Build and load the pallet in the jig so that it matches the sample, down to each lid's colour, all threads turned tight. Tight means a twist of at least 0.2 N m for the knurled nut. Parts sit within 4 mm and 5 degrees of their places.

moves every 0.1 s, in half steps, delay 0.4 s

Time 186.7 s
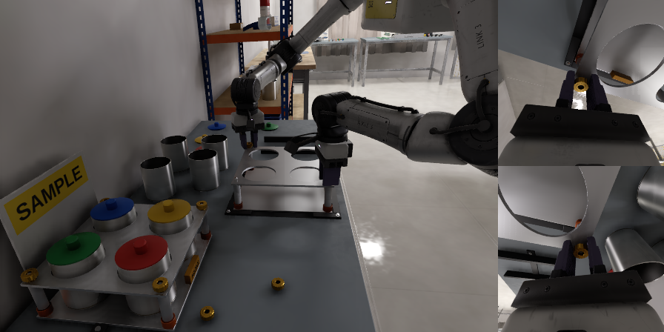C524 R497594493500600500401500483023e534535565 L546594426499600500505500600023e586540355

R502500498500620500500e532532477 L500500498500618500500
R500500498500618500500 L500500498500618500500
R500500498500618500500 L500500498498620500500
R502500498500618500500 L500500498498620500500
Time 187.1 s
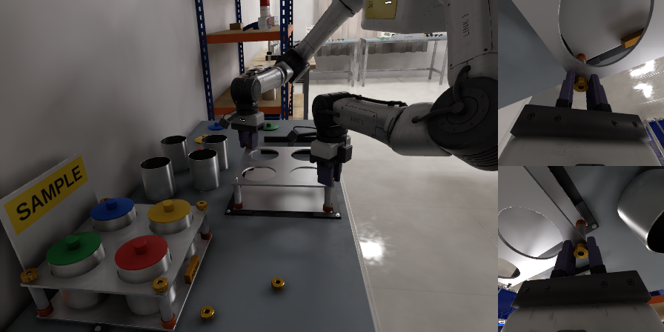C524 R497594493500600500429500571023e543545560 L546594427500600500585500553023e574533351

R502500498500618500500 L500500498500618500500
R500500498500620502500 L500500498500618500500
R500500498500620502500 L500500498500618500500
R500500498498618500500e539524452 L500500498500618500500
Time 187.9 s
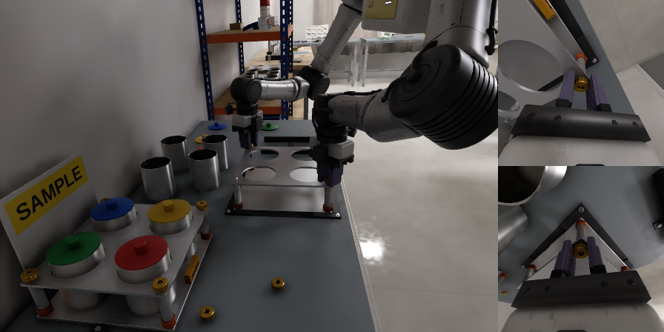C524 R497594493500600501573499568023e558557547 L546594426500600500551500414023e561524349

R500500498498618500500 L498500500500618500500
R500500498500618500500 L498500500500618500500
R500500498500616500500 L500500500500616500500
R500500498500580500500e517498452 L500500500500582500500
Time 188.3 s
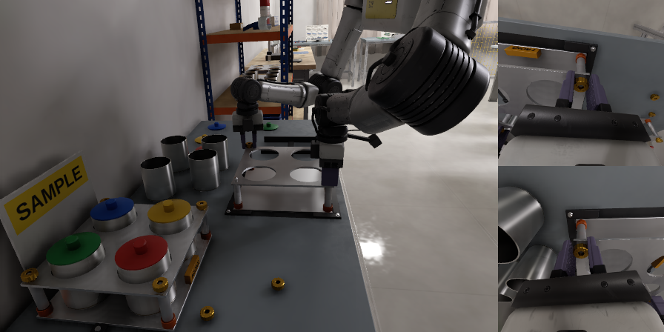C524 R497594493500600500600500491023e566561535 L546594426500600500469500405023e553519350

R500500498500534502500 L500500500500536500500
hold
hold
R500500498500500500500
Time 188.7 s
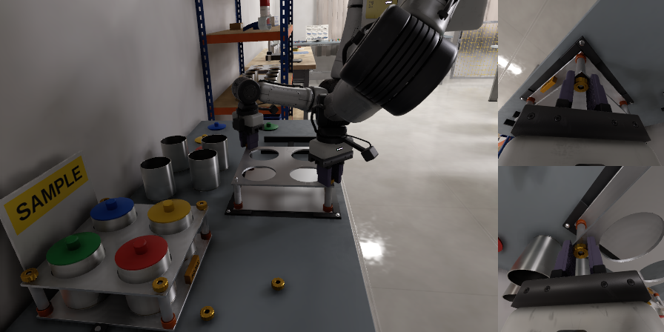C524 R497594493500600500559500419023e573561520 L546594426500600500408500460023e544512353

hold
hold
R500500498500500500510 L500500500500500500510
R500500498500500500509 L500500500500500500509
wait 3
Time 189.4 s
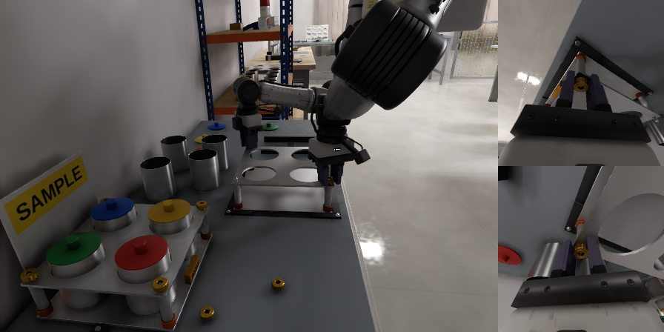C524 R497594493500600500546500411023e574561518 L546594426500600500403500475023e543511353

hold
R500500500500490500500 L500500500500492500500
R500500500500450500500 L500500500500450500500
R498500500500404500500e476502563 L500500502500404500500
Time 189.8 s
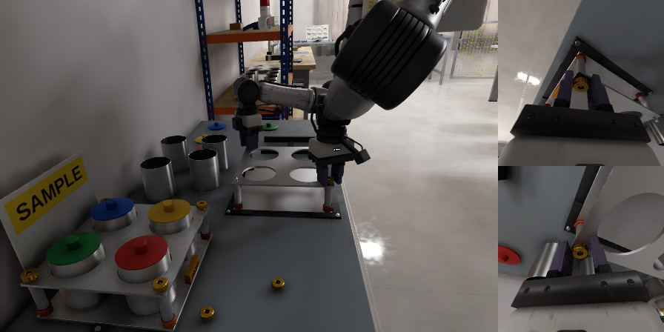C524 R497594493500600500546500411032e574561518 L546594426500600500403500475032e543511353

R500500502500380500500 L500500502500380500500
R500500502500376500500 L500500500500376500500
R500500500500376498500e461490574 L500500498500374500500
R500500498500374498500 L500500498500374500500
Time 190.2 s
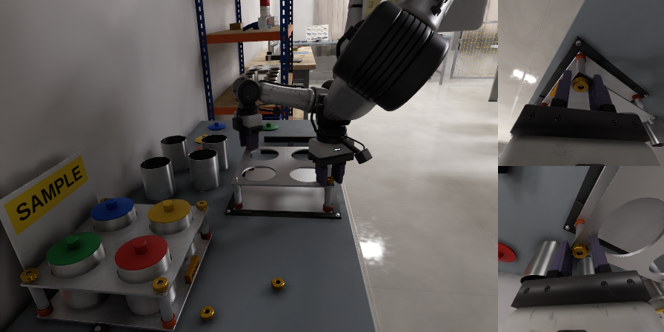C524 R497594493500600500558500418032e573562520 L546594426500600500407500462032e544512353

R498500502500374498500 L498500500500374500500
R500500500498374498500e456476563 L500500502500376500500
R500500500498376498500 L502502500498376500500
R500500500500376500500 L500500500498374500500
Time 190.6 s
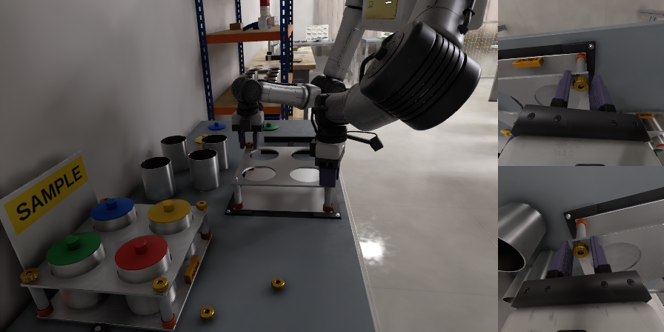C524 R497594493500600501600500503032e563560539 L546594426500600500481500402032e555520350

R500500500500376500500 L500500500500374500500
R500500500500374498500 L500500500500376502500
R500500500500374498500e454460541 L500502500500376500500
R500500500500376500500 L500500502500374500500
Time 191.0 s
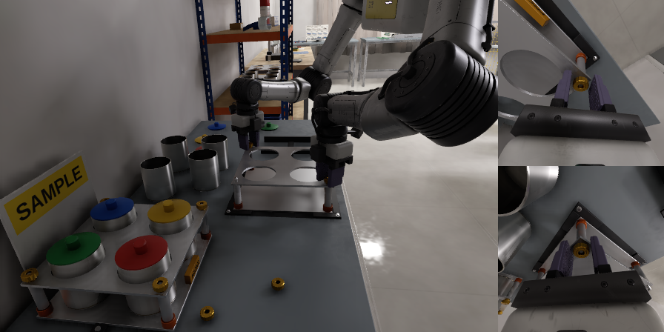C524 R497594493500600500568500573032e557556548 L546594426500600500556500417032e561524349

R500500502500376500500 L500500500500374500500
R500500500500376498500 L502500500500376500500
R500498500500376498500 L500500500500376500500e537526512
R498498500500376498500 L498500502500376500500
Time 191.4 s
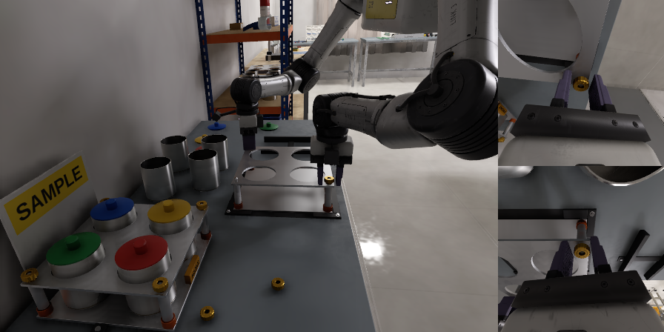C524 R497594493500600500485500599032e548549557 L546594426500600500600500492032e569530350

R498500500500374500500 L500500500500376500500
R500500500500374500500 L502500500500374500500
R502500500500376500500 L502500500500374500500
R500498500500376498500 L500500500498376500500
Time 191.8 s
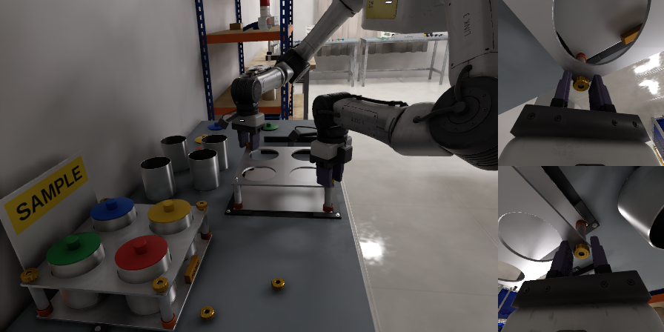C524 R497594493500600500414500551032e540541562 L546594426500600500569500573032e578535352

R500500500500374498500 L500500500500376500500
R500500500500374500500 L498500500500376500500e559536542
R500500500500374500500 L500502500500374500500
R500498500500376500500 L500502500498374500500
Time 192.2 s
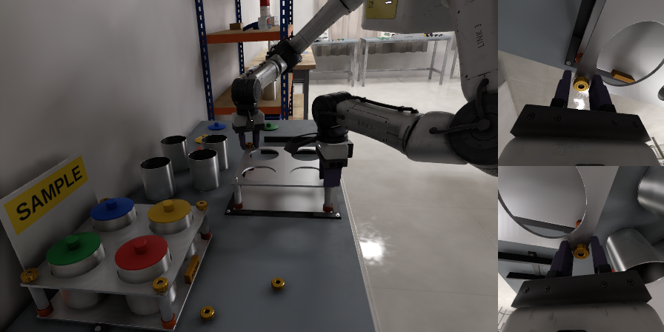C524 R497594493499600500407500464032e533533565 L546594426500600500486500599032e588542356

R500500500500374498500 L500500502498374500500e565538570
R500500500500382498468 L500500502500384500468
R498500500500424500500 L500500500500426500500
L502500498498470500500
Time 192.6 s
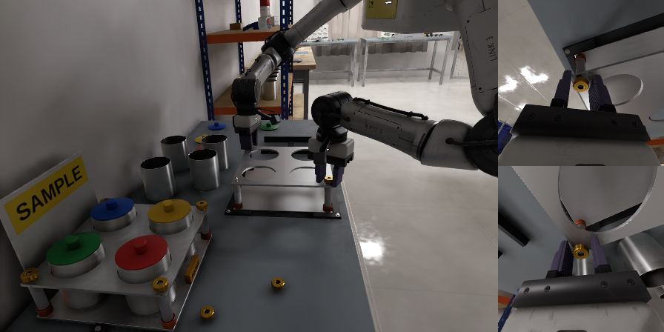C524 R497594493500600500470500405032e527526566 L546594426500600500414500551032e601549365

R502500500500496500500
hold
hold
R500498498500508500500 L498500502500510500500
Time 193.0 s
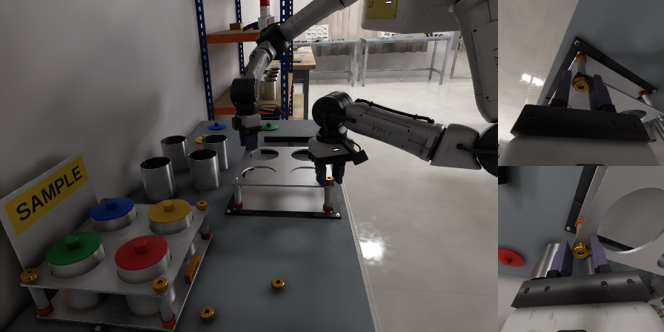C524 R497594493500600500544500410032e522520565 L546594427501600501403501477032e612556379

R500498498500550500500 L498500502500548500500
R500500498500596500500 L498500502502592500500e449472435
R500500498500620500500 L498500502502616500500
R500500498500626500500 L500500502500620500500
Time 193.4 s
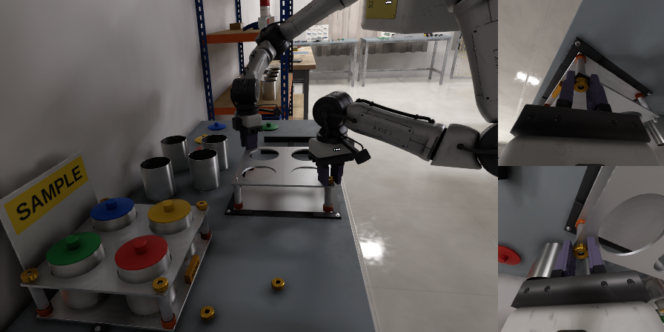C524 R497594493500600500546500411023e522520566 L546594426500600500403500475023e612556379

R500500498500626500500e522530500 L500500502500620500500
R500500498500626500500 L500500502500620500500
R500500498500626502500 L500500502500618500500
R500500498500626502500 L500500500500618500500
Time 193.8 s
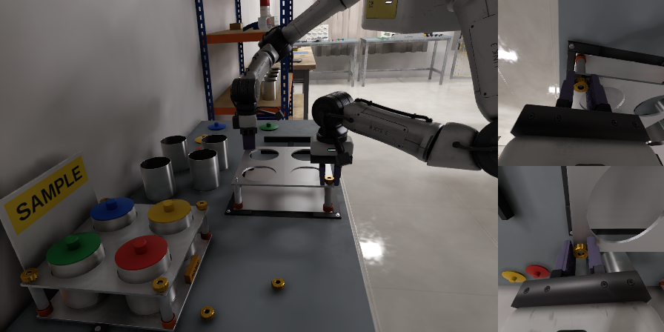C524 R497594493500600500492500400023e526524566 L546594426500600500404500527023e604551369

R500500498498626500500 L502500500500618498500
R500500498498626500500 L502500500500618498500
R500500498500628500500 L502500500500620500500e447466477
R500500498500626500500 L502500498500620500500
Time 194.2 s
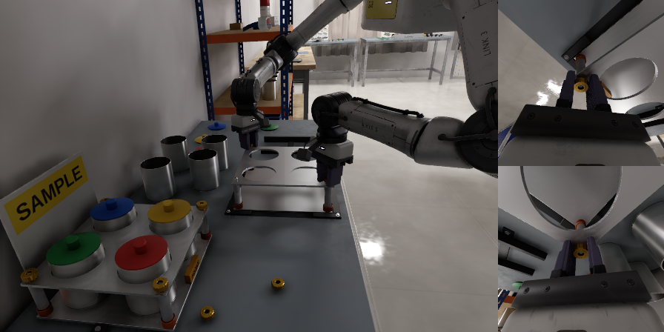C524 R497594493500600501412500453023e532533565 L546594426500600500468500595023e589543357

R500500498500626502500 L502500498500618500500
R500500498500626502500 L502500498500618500500
R500500498500626500500 L500500498498618500500
R500500498500626500500 L500500498498620500500
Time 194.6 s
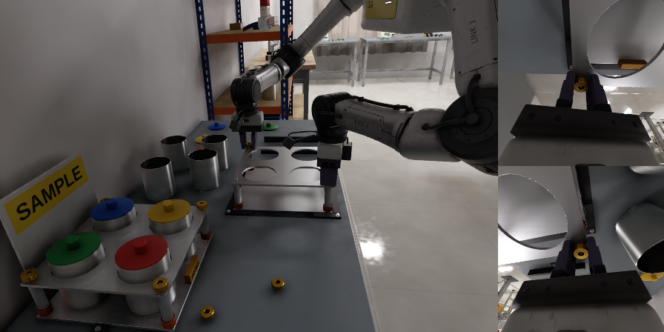C524 R497594493500600500404500529023e537539563 L546594427500600500540500591023e581538353

R500500498500626502500 L500500496498620500500
R500500498500624502500e541532466 L500500496500618500500
R500500498498626502500 L500500496500618500500
R500500498498626500500 L498500498498620500500
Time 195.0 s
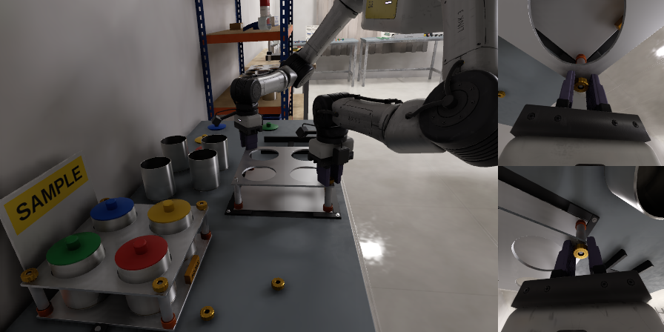C524 R497594493500600500463500593023e545547559 L546594427500600500595500530023e572532351

R500500498498624500500 L498500498498620500500
R500500498500620500500e541526448 L498500498500616500500
R500500498500602500500 L498500498500598500500
R500500498500582500500 L498500498500580502500
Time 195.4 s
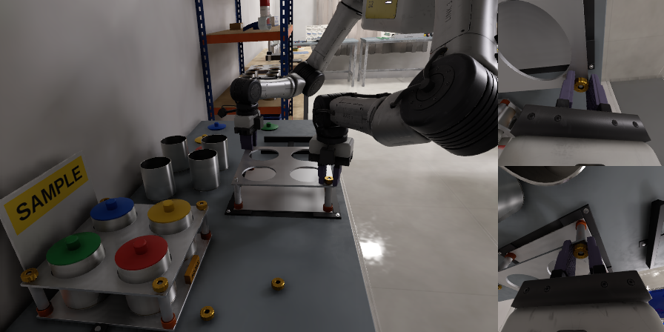C524 R497595493500600500549500587023e554554551 L547594427500600501585500448023e565527349

R500500498500570500500 L498500498500570502500e474482505
R500498498500568500500 L498500500500568500500
R500498498500568500500 L498500500500568500500
R500498498500568502500e521506466 L500500500500568500500
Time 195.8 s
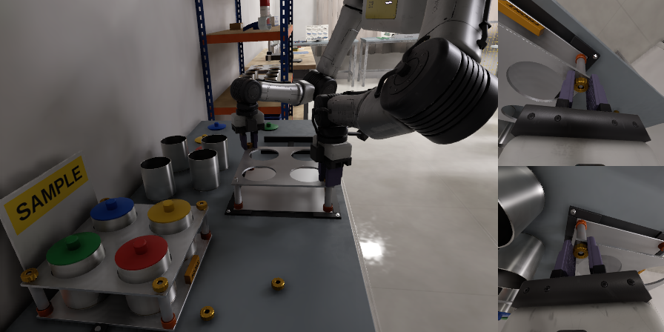C524 R497595493500600500599500516023e564560539 L547594426501600500516500401023e557521350

R500500500500568502500 L500500500500568500500
R500500500500566500500 L500500500500566500500
R500500498500566500500 L500500500500568500500
R500500498500562500500e524498439 L500500500500564500500
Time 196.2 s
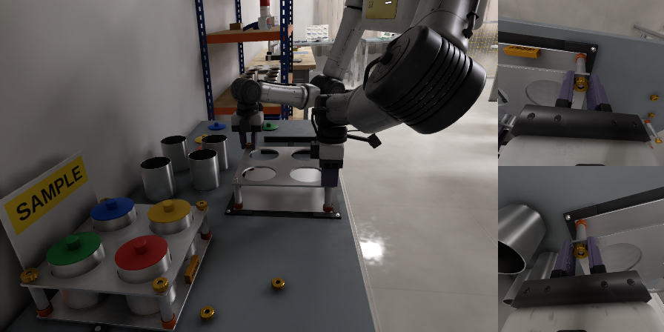C524 R497595493501600500596500474023e567561532 L546594426500600500474500404024e553519350

R502500500500542500500 L498500500500540500500
L500498500500516500500
hold
hold
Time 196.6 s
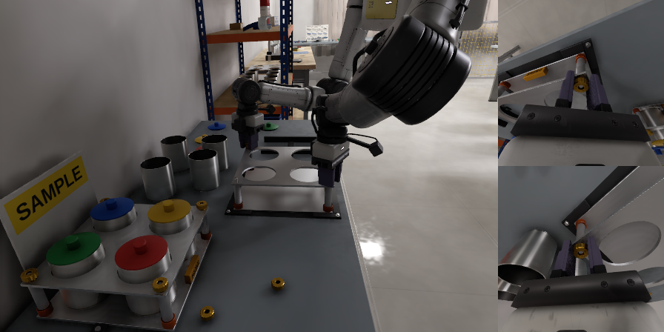C524 R497595493500600500570500428023e572562521 L546594426500600500428500431024e547515352

hold
hold
hold
hold
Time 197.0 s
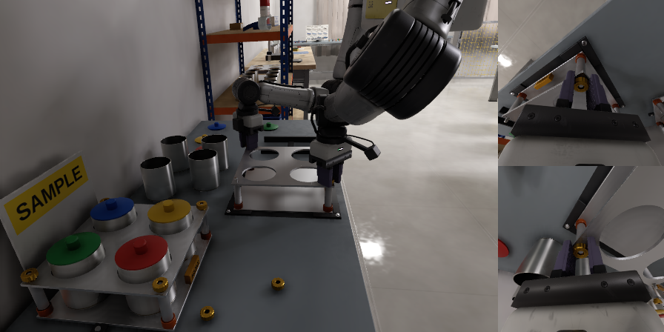C524 R497595493500600500560500420023e573561519 L546594426500600500420500440023e547514352

hold
L500498500500500500510
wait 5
L502500500500484500500
L500500500500456500500
L502500500500436500500
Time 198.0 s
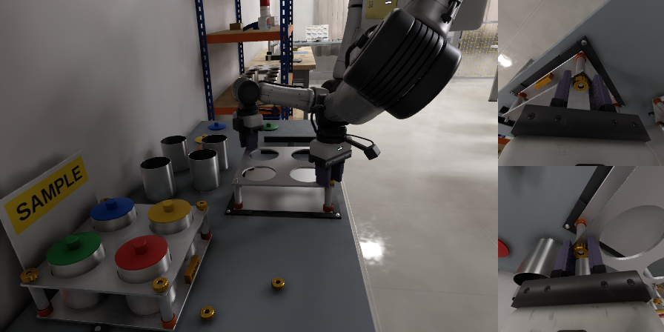C524 R497595493500600500560500420023e573561519 L546594426500600500420500440033e546514352

L502500498500428500500
L502500498500442500468
L500500500500470500500
hold
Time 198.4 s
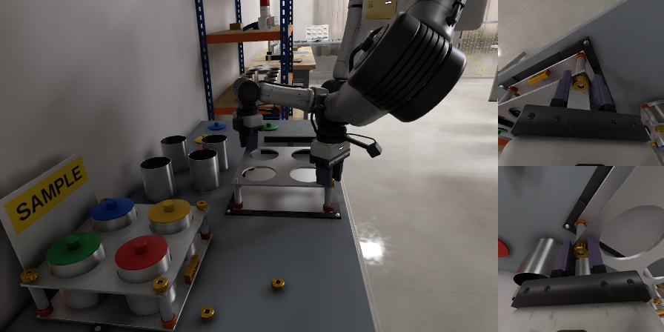C524 R497595493500600500560500420023e573561519 L546594426500600500433500425033e548515351

hold
hold
hold
L502500500500512500500
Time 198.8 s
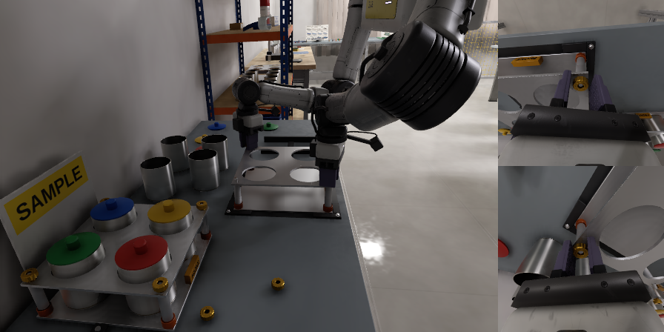C524 R497595493500600500560500420023e573561519 L546594426500600500461500408029e552518350

L502500500500532500500
L500500500500546500500
L500500500500552500500
L500500500500552500500
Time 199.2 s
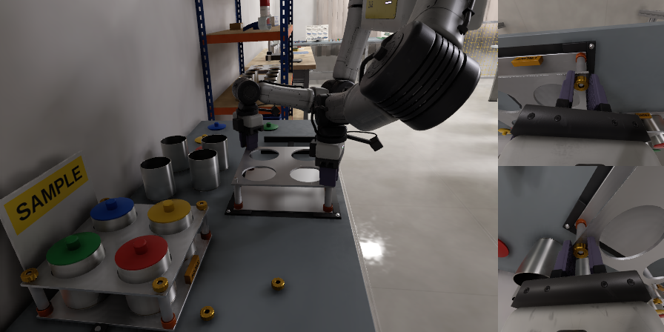C524 R497595493500600500560500420023e573561519 L546594426500600500459500409023e551518350

L502500498500552500500
L502500498500542500500
hold
L500500500
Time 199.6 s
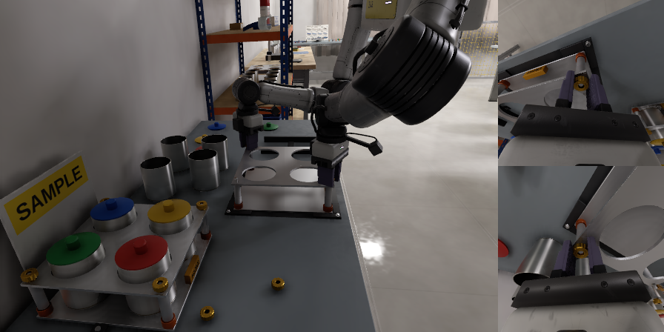C524 R497595493500600500560500420023e573561519 L546594426500600500434500425024e549516351

hold
hold
hold
hold
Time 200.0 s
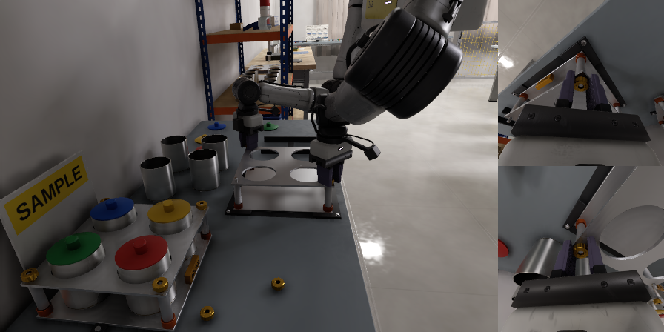C524 R497595493500600500560500420023e573561519 L546594426500600500419500442023e547514352

L500502500
hold
hold
R502500500500512500500 L500502500500514500500
R502500500500522500500e501498492 L500502500500524500500
R500500500500520500500 L500502500500520500500
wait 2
R500500500500510500500 L500502498498510500500
R500500500500518500500e498502502 L500502498498520500500
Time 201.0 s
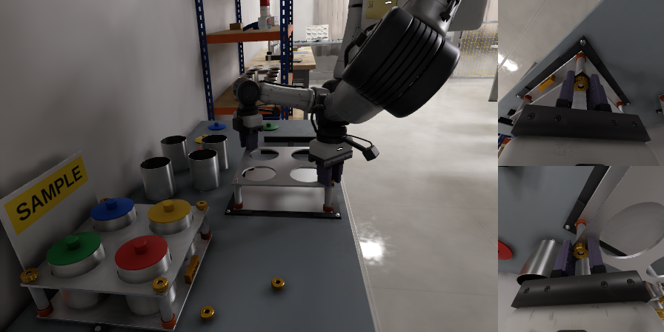C524 R497595493500600500554500416023e574561518 L546594426500600500414500448023e546513352

R500500500500516500500 L500502498500516500500
hold
L500502498500502500500
hold
